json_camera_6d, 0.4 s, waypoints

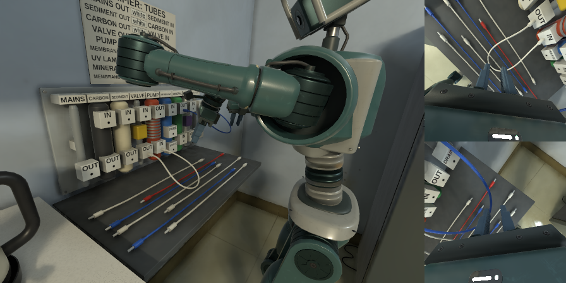R 112 -92 979, -17 74 66, 96 -4 29, 24. L -62 -15 709, -43 84 34, -11 -42 90, 24. Base. Camera 427, 4 -95 -30
{"right": {"position": [0.112, -0.092, 0.979], "rotation": [-0.242, -0.676, 0.696, 0.956, -0.043, 0.291], "gripper": 0.024}, "left": {"position": [-0.062, -0.015, 0.709], "rotation": [-0.896, -0.354, -0.268, -0.106, -0.416, 0.903], "gripper": 0.024}, "base": [0.000, 0.000, 0.000]}

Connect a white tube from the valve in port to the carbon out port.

{"right": {"position": [0.111, -0.014, 0.962], "rotation": [0.037, -0.674, 0.738, 0.999, 0.050, -0.005], "gripper": 0.024}, "left": {"position": [-0.114, 0.087, 0.611], "rotation": [-0.818, -0.286, -0.499, -0.391, -0.358, 0.848], "gripper": 0.024}, "base": [0.000, 0.000, 0.000]}
